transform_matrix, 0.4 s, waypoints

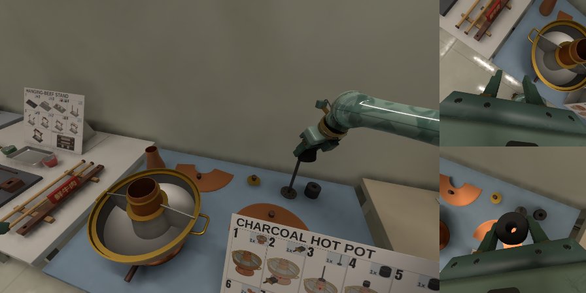R 544 -433 268, 42 1 -91, 3 -100 0, 57. L 447 338 323, 46 -9 -88, -18 -98 0, 44. Base. Head -16 36. Camera 153 -24 643, 78 -22 -59, -28 -96 0
right matrix: 0.906 0.025 0.423 0.544 0.025 -1.000 0.007 -0.433 0.423 0.004 -0.906 0.268; gripper: 0.057
left matrix: 0.869 -0.178 0.461 0.447 -0.156 -0.984 -0.085 0.338 0.469 0.002 -0.883 0.323; gripper: 0.044
base: 0.000 0.000 0.000
head: -0.280 0.630

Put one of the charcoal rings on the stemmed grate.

right matrix: 0.906 0.025 0.423 0.544 0.024 -1.000 0.007 -0.434 0.423 0.004 -0.906 0.268; gripper: 0.047
left matrix: 0.869 -0.178 0.462 0.447 -0.156 -0.984 -0.085 0.337 0.470 0.002 -0.883 0.323
base: 0.032 0.017 -0.041
head: -0.280 0.633
